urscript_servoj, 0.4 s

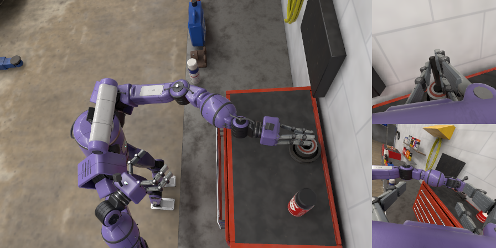R joints 49 68 48 128 -68 79 6, 345 -216 1550, 61 79 -7, 78 -59 20, 128. L joints 116 24 -73 44 23 -37 -108, 898 -113 1491, 98 -19 0, -19 -98 0, 17. Torso joints 525. Camera 626 -554 2542, -16 43 -89, 99 4 -16
servoj([0.8509, 1.1903, 0.8347, 2.2383, -1.1936, 1.3705, 0.1089]) # right
rq_move(0) # right
servoj([2.0327, 0.4107, -1.2822, 0.7623, 0.4090, -0.6412, -1.8778]) # left
rq_move(222) # left
set_torso([0.525])

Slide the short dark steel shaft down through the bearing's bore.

servoj([0.8507, 1.1902, 0.8360, 2.2387, -1.1929, 1.3711, 0.1093]) # right
servoj([1.9806, 0.4196, -1.2836, 0.8184, 0.3149, -0.6577, -1.7971]) # left
rq_move(255) # left
